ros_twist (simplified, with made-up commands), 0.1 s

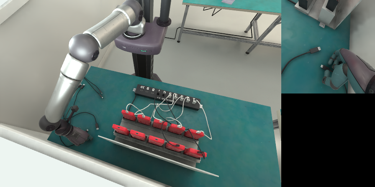R 657 -127 2, -11 -26 -96, 27 92 -28, 9, tips 17 29 106, 18 64 107, 6 44 74, -10 40 66, -22 39 60. Base. Camera 678 256 754, -42 -18 -89, -28 96 -6

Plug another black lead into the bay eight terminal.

twist: {linear: {x: -0.007, y: -0.014, z: 0.011}, angular: {x: 0.00, y: 0.00, z: 0.00}}
gripper: {position: 0.010}
thumb: {thumb_x: 0.000, thumb_y: 0.000, thumb_z: 0.000}
index: {index_x: 0.000, index_y: 0.000, index_z: 0.000}
middle: {middle_x: 0.000, middle_y: 0.000, middle_z: 0.000}
ring: {ring_x: 0.000, ring_y: 0.000, ring_z: 0.000}
little: {little_x: 0.000, little_y: 0.000, little_z: 0.000}
cmd_vel: {linear: {x: 0.000, y: 0.000}, angular: {z: 0.00}}
